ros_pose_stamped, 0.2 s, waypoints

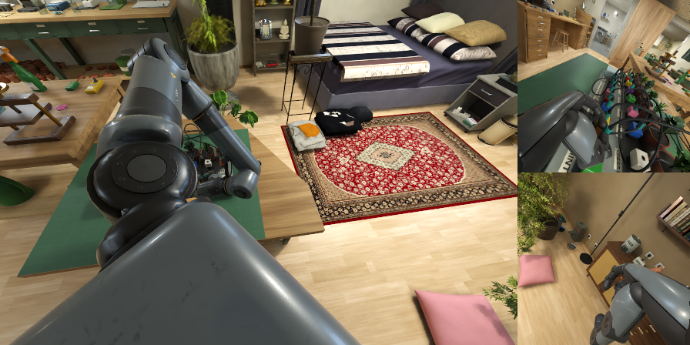R 391 -339 298, -1 0 -100, -20 -98 0, 28, tips 17 16 108, 27 77 109, 6 44 75, -13 40 67. L 228 460 64, 28 81 -51, 96 -21 18, 1, tips 17 -32 109, 25 -54 108, 6 -45 63, -14 -43 56. Base. Head 43 54. Camera 103 49 621, 42 40 -81, 68 -73 0
right_pose: {position: {x: 0.3909, y: -0.3385, z: 0.2981}, orientation: {x: 0.995, y: -0.101, z: -0.005, w: 0.000}}
right_gripper: {position: 0.0276}
right_thumb: {thumb_x: 0.0174, thumb_y: 0.0163, thumb_z: 0.1079}
right_index: {index_x: 0.0267, index_y: 0.0768, index_z: 0.1087}
right_middle: {middle_x: 0.0056, middle_y: 0.0440, middle_z: 0.0748}
right_ring: {ring_x: -0.0131, ring_y: 0.0401, ring_z: 0.0667}
left_pose: {position: {x: 0.2282, y: 0.4596, z: 0.0636}, orientation: {x: -0.649, y: -0.578, z: -0.430, w: 0.244}}
left_gripper: {position: 0.0008}
left_thumb: {thumb_x: 0.0166, thumb_y: -0.0324, thumb_z: 0.1087}
left_index: {index_x: 0.0246, index_y: -0.0544, index_z: 0.1082}
left_middle: {middle_x: 0.0056, middle_y: -0.0450, middle_z: 0.0629}
left_ring: {ring_x: -0.0136, ring_y: -0.0434, ring_z: 0.0558}
base: {forward: 0.0000, left: 0.0000, turn_left: 0.000}
head: {pan: 0.752, tilt: 0.951}

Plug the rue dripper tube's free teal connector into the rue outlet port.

right_pose: {position: {x: 0.3910, y: -0.3383, z: 0.2981}, orientation: {x: 0.995, y: -0.101, z: -0.005, w: 0.000}}
right_gripper: {position: 0.0279}
right_thumb: {thumb_x: 0.0175, thumb_y: 0.0163, thumb_z: 0.1082}
right_index: {index_x: 0.0264, index_y: 0.0768, index_z: 0.1084}
right_middle: {middle_x: 0.0056, middle_y: 0.0439, middle_z: 0.0746}
right_ring: {ring_x: -0.0134, ring_y: 0.0396, ring_z: 0.0668}
left_pose: {position: {x: 0.2276, y: 0.4575, z: 0.0610}, orientation: {x: -0.649, y: -0.579, z: -0.430, w: 0.243}}
left_gripper: {position: 0.0005}
left_thumb: {thumb_x: 0.0196, thumb_y: -0.0409, thumb_z: 0.1042}
left_index: {index_x: 0.0246, index_y: -0.0489, index_z: 0.1052}
left_middle: {middle_x: 0.0056, middle_y: -0.0450, middle_z: 0.0632}
left_ring: {ring_x: -0.0134, ring_y: -0.0435, ring_z: 0.0558}
base: {forward: -0.0001, left: 0.0000, turn_left: 0.000}
